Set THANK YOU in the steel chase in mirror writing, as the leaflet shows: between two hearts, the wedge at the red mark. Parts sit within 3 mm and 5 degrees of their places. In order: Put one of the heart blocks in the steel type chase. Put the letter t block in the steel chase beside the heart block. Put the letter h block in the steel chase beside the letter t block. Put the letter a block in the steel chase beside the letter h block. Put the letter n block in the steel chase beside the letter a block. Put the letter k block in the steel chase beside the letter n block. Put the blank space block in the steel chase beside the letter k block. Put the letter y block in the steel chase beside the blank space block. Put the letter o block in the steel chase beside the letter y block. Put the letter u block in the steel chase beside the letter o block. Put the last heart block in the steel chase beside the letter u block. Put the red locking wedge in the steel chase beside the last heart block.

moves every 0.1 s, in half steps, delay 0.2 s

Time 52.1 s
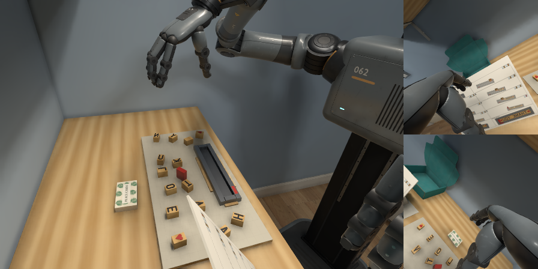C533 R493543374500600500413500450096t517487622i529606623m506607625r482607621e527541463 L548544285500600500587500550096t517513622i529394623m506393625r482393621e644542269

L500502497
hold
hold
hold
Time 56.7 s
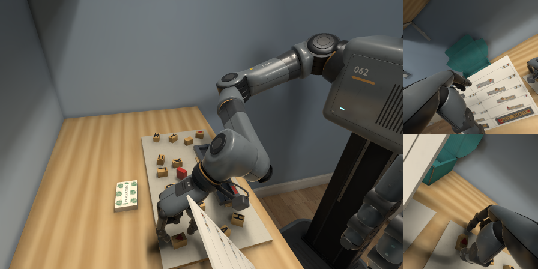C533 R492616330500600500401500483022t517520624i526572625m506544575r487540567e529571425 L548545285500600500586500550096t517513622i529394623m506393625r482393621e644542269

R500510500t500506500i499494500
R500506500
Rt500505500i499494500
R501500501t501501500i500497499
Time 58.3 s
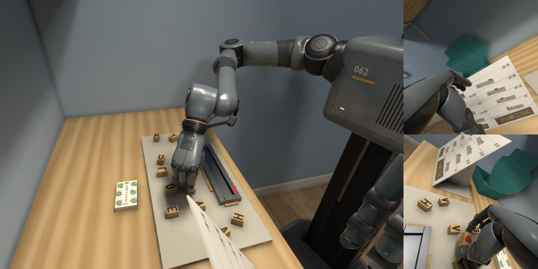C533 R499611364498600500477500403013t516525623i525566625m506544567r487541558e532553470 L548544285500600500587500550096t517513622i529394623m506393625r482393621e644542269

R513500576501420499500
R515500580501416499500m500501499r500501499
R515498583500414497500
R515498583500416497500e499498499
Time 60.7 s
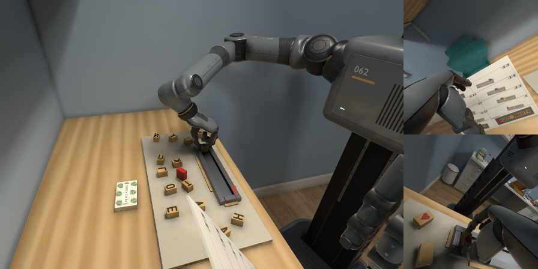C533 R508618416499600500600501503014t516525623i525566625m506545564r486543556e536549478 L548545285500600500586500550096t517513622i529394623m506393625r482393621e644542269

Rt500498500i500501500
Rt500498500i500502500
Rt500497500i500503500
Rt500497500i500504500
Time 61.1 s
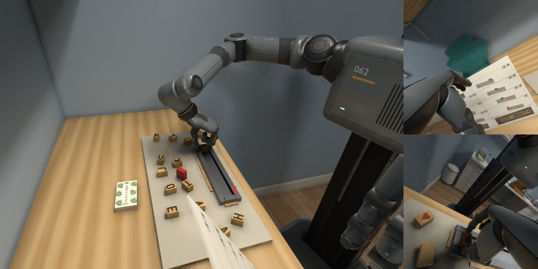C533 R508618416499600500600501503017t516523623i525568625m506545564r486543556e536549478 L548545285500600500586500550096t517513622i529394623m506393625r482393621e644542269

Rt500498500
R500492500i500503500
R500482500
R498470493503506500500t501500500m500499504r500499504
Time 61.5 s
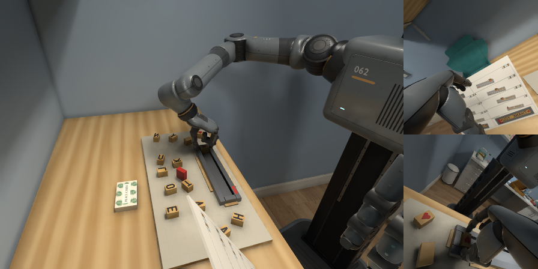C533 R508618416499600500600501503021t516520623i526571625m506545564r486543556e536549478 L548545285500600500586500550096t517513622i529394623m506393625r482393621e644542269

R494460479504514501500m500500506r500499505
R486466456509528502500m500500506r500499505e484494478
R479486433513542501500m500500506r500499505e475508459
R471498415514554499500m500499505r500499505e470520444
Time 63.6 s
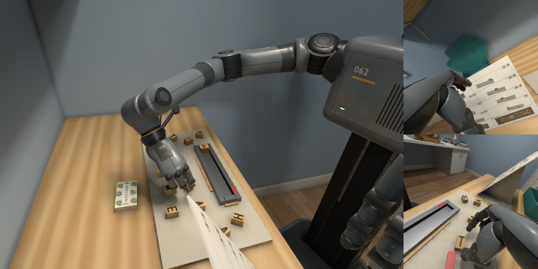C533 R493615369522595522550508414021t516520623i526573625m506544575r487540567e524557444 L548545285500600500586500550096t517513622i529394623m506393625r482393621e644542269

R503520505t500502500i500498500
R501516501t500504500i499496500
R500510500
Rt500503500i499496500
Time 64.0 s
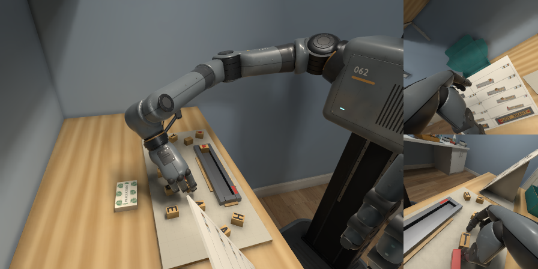C533 R494619370522595522550508413020t517521623i526572625m506544575r487540567e524558445 L548545285500600500586500550096t517513622i529394623m506393625r482393621e644542269

Rt500503500i499496500
R500488500t500503500i500499500
R500476500t501502500i500498500
R500464500t501505499i500494498m500500498r500500498
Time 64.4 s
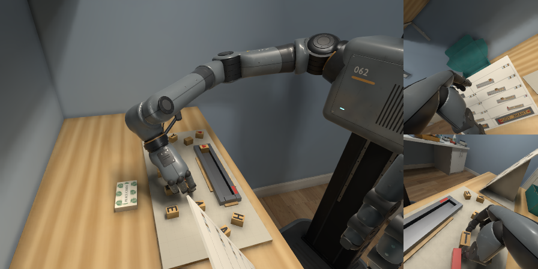C533 R494620370522595522550508414015t516524623i525568625m506544575r487540567e525558445 L548545285500600500586500550096t517513622i529394623m506393625r482393621e644542269

R500460503500502500500t501509498i499490497m500500497r500500497
R502468510499512499500m500500497r500500497
R505484518499524499500t501510498i499491498m500500497r500500497
R511494533500542500500m500500497r500500497
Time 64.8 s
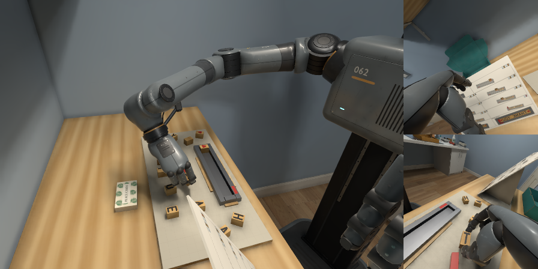C533 R494612370522595521548508413013t516525623i525566624m506544572r487541564e524556447 L548545284500600500586500550096t517513622i529394623m506393625r482393621e644542269

R514498547500560500500m500500497r500500497e531472607
R519500560500576500500m500500497r500500497e546458620
R522500565500584500500e560444620
R522498565497586500500m500500497r500501497e570426608
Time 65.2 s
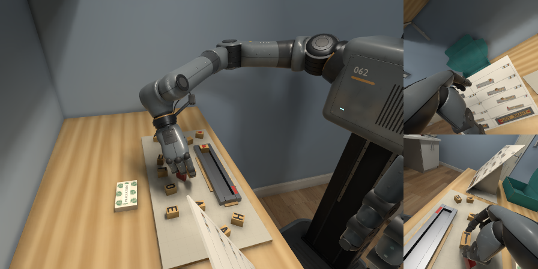C533 R496611378528595511513508401013t516526623i525566625m506544569r487541560e528552463 L548545284500600500586500550096t517513622i529394623m506393625r482393621e644542269

R522500565497584500500
R522500557500576500500t503509498m500500497
R520500550499568499500m500501498r500501499
R518498546499564499500
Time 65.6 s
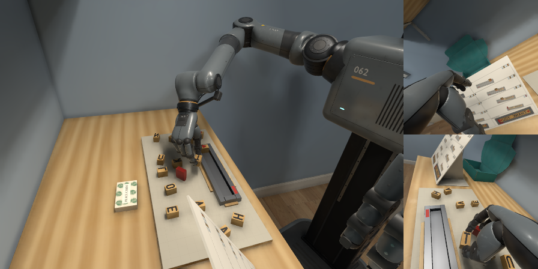C533 R501611392529595492450507414013t516526623i525566625m506544565r487542557e543537487 L548544285500600500587500550096t517513622i529394623m506393625r482393621e644542269

R520500544499562499500
R521500543499560499500
R518500537499554499500
R513502530500544500500
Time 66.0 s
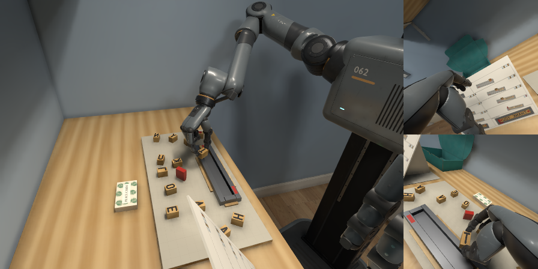C533 R505611402522595479416507447014t516526623i525567625m506545564r486542557e556525495 L548545285500600500586500550096t517513622i529394623m506393625r482393621e644542269

R510502528500538500500
R510502528500538500500
R509504526500536500500e506468487
R508510521500530500500e497460476
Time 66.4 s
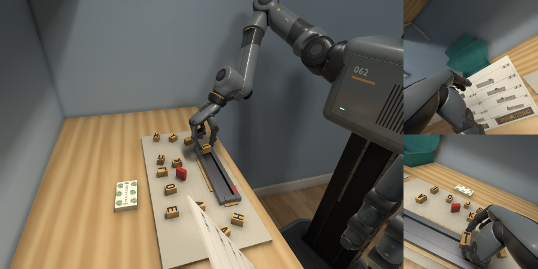C533 R508611409513595473403507478014t516526623i525567625m506545564r486542557e562518496 L548545285500600500586500550096t517513622i529394623m506393625r482393621e644542269

R508512512499520499500e493472478
R503504503499508499500
hold
hold
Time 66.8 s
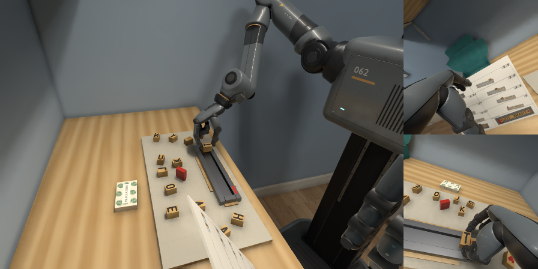C533 R509613412508595470400507496014t516526623i525567625m506545564r486542557e562511492 L548545284500600500586500550096t517513622i529394623m506393625r482393621e644542269

hold
hold
R499510504496496502500
R499520507494492500500
R499520507497492500500
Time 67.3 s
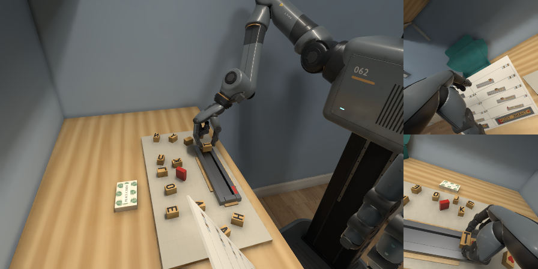C533 R509613412508595470400507497014t516526623i525567625m506545564r486542557e562511492 L548545285500600500586500550096t517513622i529394623m506393625r482393621e644542269

R499518507
R499514504
R500508503t501507499i499493498
R500504503t501502500i500497500
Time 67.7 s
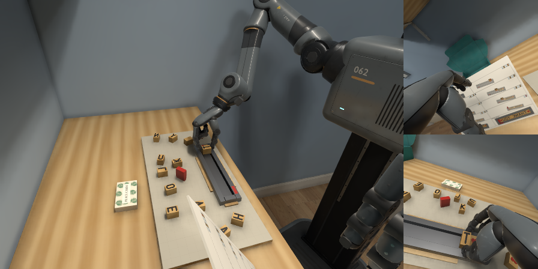C533 R509617414509594468401506492014t516526623i525567625m506545564r486542557e562514494 L548544285500600500586500550096t517513622i529394623m506393625r482393621e644542269

R499502501t500499500i500501500
R500502500t500499500i500501500
Rt500498500i500502500
Rt500498500i500503500
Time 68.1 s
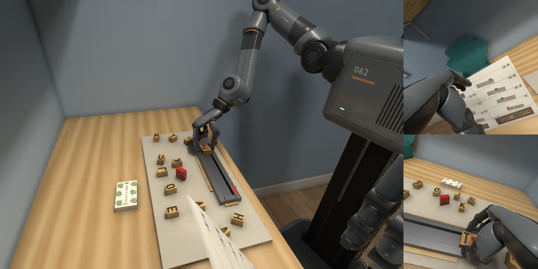C533 R509618414509594468401506492015t516525624i525568625m506545564r486542557e561515494 L548545285500600500586500550096t517513622i529394623m506393625r482393621e644542269

Rt500497500i500504500
Ri500504500
hold
R500498500i500502500
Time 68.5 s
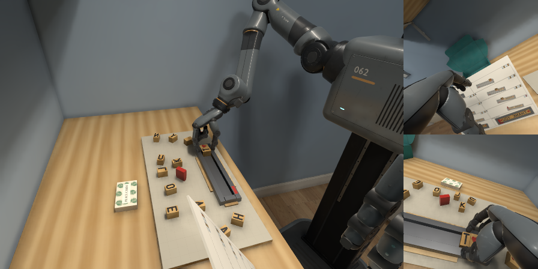C533 R509618414509594468401506492019t516522623i526570625m506545564r486542557e561515494 L548545285500600500586500550096t517513622i529394623m506393625r482393621e644542269

R502488491501490501500
R506476476506478502500m500499503r500499503
R510472458510462504500m500500506r500499505
R515474444513446506500i500499500m500500506r500499505
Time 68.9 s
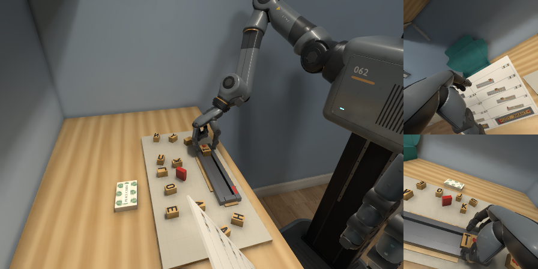C533 R509616413510595470401506486022t516521623i526573625m506545564r486542557e561515494 L548545285500600500586500550096t517513622i529394623m506393625r482393621e644542269

R515484438512440511500t501499500m500500506r500499506
R512494441512440513500m500499505r500499505
R513498442512440513500m500499504
R520498432512430516500r500500502
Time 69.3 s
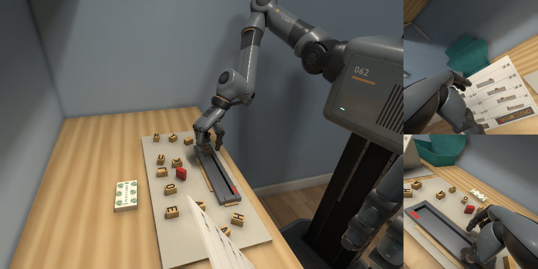C533 R513612401514598483414503449022t517520623i526572625m506544572r487541564e559519494 L548545284500600500586500550096t517513622i529394623m506393625r482393621e644542269

R525500423511422521500
R525500421507420522500
R525500423504422522500
R524498425501422523500
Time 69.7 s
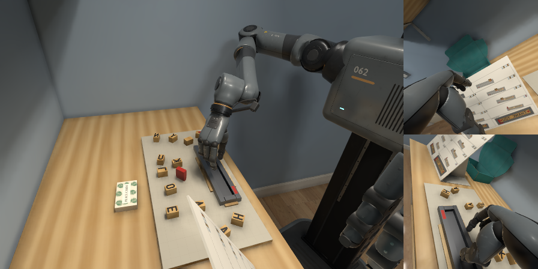C533 R517612386506600497452500412022t517520624i526572625m506544575r487540567e552544495 L548544285500600500587500550096t517513622i529394623m506393625r482393621e644542269

R524498428497422521500
R524500428493422520500
R524500428490420520500
R521500428488422519500
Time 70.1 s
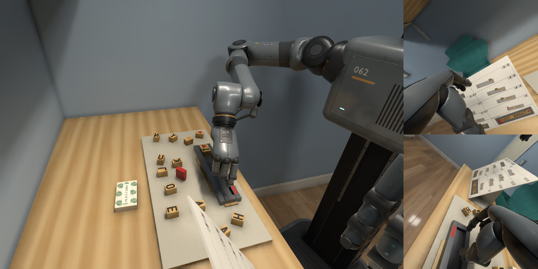C533 R522612370490599496511497401022t517520624i526572625m506544575r487540567e541556484 L548544285500600500586500550096t517513622i529394623m506393625r482393621e644542269

R521500431485424516500
R519500436484430512500
R515502447486440509500
R510508461489456506500
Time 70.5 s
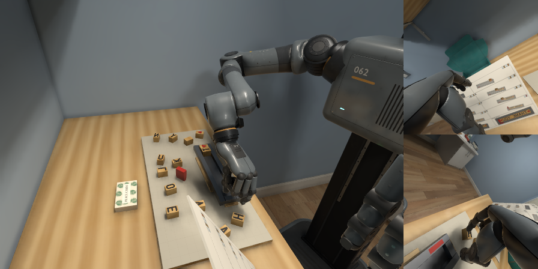C533 R527612353485597479565494424022t517520624i526572625m506544575r487540567e533564469 L548545284500600500586500550096t517513622i529394623m506393625r482393621e644542269

R507510477493474505500
hold
hold
R499500501499500499500
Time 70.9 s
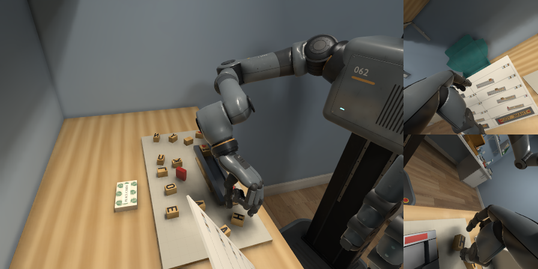C533 R529614345488594468584493447022t517520624i526572625m506544575r487540567e530568458 L548545284500600500586500550096t517513622i529394623m506393625r482393621e644542269

hold
R500500500500500500500
R500502497
R500510494
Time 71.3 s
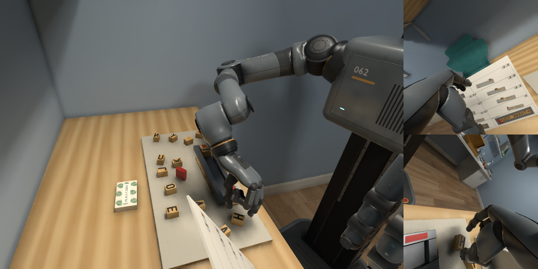C533 R529614345489594468584492447022t517520624i526572625m506544575r487540567e530569457 L548545285500600500586500550096t517513622i529394623m506393625r482393621e644542269

R498518493
R498524493
R498522496t500504500i500496500
R499516499500498500500t500505500i500495500
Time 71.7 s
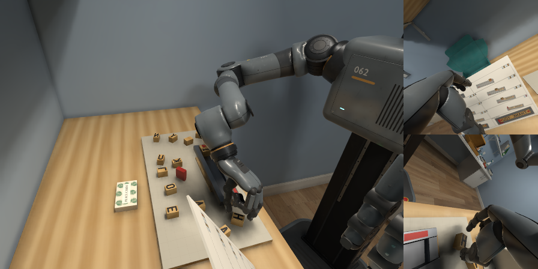C533 R528616344489594468584492447022t517520624i526572625m506544575r487540567e530570456 L548545285500600500586500550096t517513622i529394623m506393625r482393621e644542269

R500508500i500495500
R500502500500500500500t500504500i500495500
R499496501500504500500t499500500i500499500
R496484510500514500500t500504499i500496499m500500499r500500499
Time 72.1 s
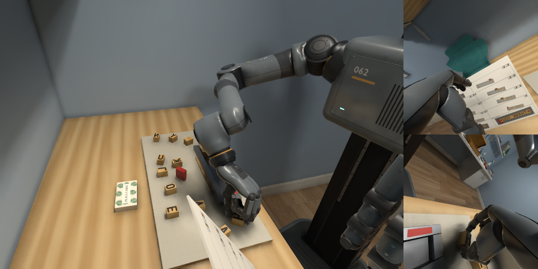C533 R528620344489594468585492448015t517524624i525568625m506544575r487540567e531572455 L548545285500600500586500550096t517513622i529394623m506393625r482393621e644542269

R494472524500528500500t501508498i499492497m500500497r500500497
R491462540500546500500t501510498i499490497
R488464553500562500500m500500497r500500497
R487476560500572500500t502510498m500500497r500500497
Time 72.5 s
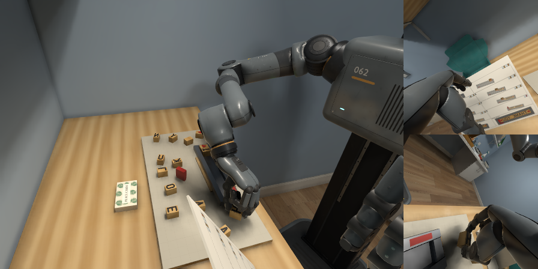C533 R527615347484594470575492434014t516525623i525566624m506544573r487540565e532569460 L548545284500600500586500550096t517513622i529394623m506393625r482393621e644542269

R488488564500578500500m500500497r500500497
R488496564500578500500m500500497r500500497
R486500565500578500500
R483502565501580501500m500500497r500501497
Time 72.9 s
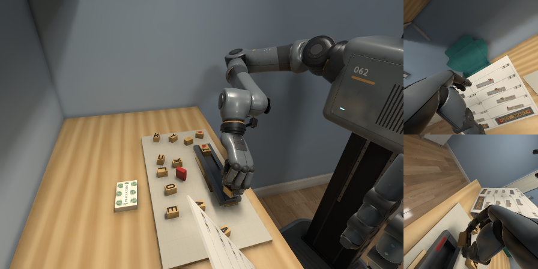C533 R524611362471594484528492404013t516525623i525566624m506544569r487540561e539563478 L548545285500600500587500550096t517513622i529394623m506393625r482393621e644542269

R481502564501582501500
R480502562500582503500m500500497r500501498e543566506
R479502567501582501500e552596490
R479502567503582500500e541586478
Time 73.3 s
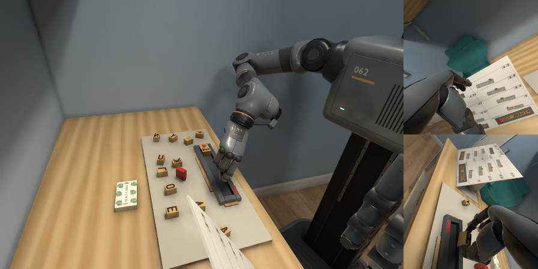C533 R520610376467594503469492405013t516525623i525566624m506544566r487541558e549569487 L548544285500600500586500550096t517513622i529394623m506393625r482393621e644542269

R480504568503582500500m500501499r500501499
R479502567504582501500
R479504567504580501500
R481504561503574500500
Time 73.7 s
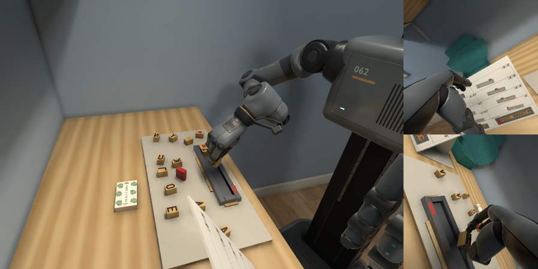C533 R515610391475594521420491441013t516525623i525566624m506544564r486542557e558585485 L548544285500600500586500550096t517513622i529394623m506393625r482393621e644542269

R483506552503564500500
R488510538504546498500
R493512523504528498500e496510486
R498508509503512500500
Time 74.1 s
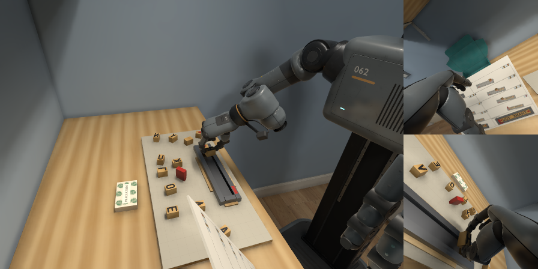C533 R512611404488594531401491488014t516525623i525566624m506545564r486543556e559593478 L548545285500600500586500550096t517513622i529394623m506393625r482393621e644542269

hold
hold
R499510504500500500500
R499518507499498501500
